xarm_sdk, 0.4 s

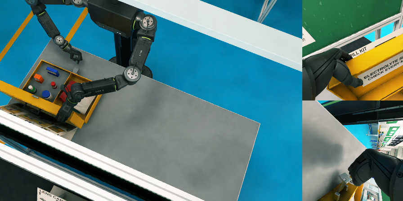R 270 -210 54, 58 37 -72, -64 75 -14, 0, tips 18 37 68, 15 40 104, 5 36 63, -8 34 56, -19 32 51. L 689 -36 313, 3 -37 -93, -100 0 -3, 58, tips 12 -4 104, 17 -74 106, 3 -75 105, -10 -75 102, -23 -77 91. Base. Camera 1027 550 1894, -36 -10 -93, -40 91 6
right.set_servo_cartesian([270.2, -210.0, 53.6, -169.4, 42.6, -132.3])
right.set_gripper_position(0)
right.move_thumb(18.2, 36.8, 67.9)
right.move_index(14.8, 39.9, 104.5)
right.move_middle(4.9, 36.4, 62.6)
right.move_ring(-8.1, 33.7, 56.1)
right.move_little(-18.7, 32.1, 50.7)
left.set_servo_cartesian([688.5, -36.2, 312.7, -177.9, -21.8, -90.9])
left.set_gripper_position(612)
left.move_thumb(12.4, -3.8, 104.4)
left.move_index(17.4, -74.1, 105.6)
left.move_middle(3.4, -74.6, 105.2)
left.move_ring(-10.1, -75.0, 101.8)
left.move_little(-23.4, -77.4, 90.9)
base.move(0.0, 0.0, 0.0)

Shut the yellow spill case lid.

right.set_servo_cartesian([269.0, -209.8, 54.0, -169.3, 42.7, -132.2])
right.move_thumb(18.3, 37.0, 67.9)
right.move_index(14.4, 40.3, 104.3)
right.move_middle(5.7, 37.0, 62.1)
right.move_ring(-8.1, 33.7, 56.0)
right.move_little(-18.4, 31.9, 50.7)
left.set_servo_cartesian([614.8, -36.4, 318.8, -165.3, -21.5, -95.3])
left.set_gripper_position(610)
left.move_thumb(12.4, -4.1, 104.4)
left.move_index(17.4, -74.8, 105.8)
left.move_middle(3.5, -74.0, 105.3)
left.move_ring(-10.1, -75.8, 102.6)
left.move_little(-22.7, -74.2, 91.8)
base.move(-0.1, 0.1, 0.0)
